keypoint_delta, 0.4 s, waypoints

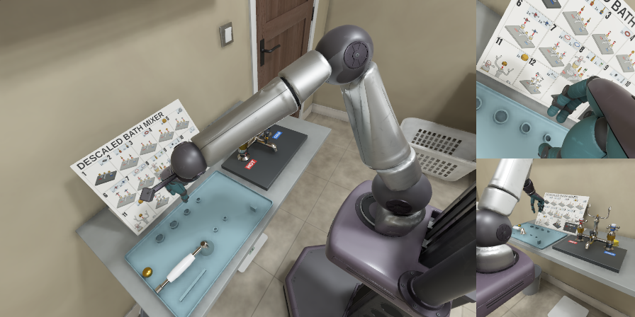R -219 522 385, 0 100 0, -73 0 69, 35, tips 15 22 124, 23 72 125, 6 72 125, -10 40 66, -22 39 60. Base. Camera 1504, -6 71 71, 100 9 0

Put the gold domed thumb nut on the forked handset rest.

R404552353501501495498500505t500500500i500500500m500500500r500500500l501500500 B500500500
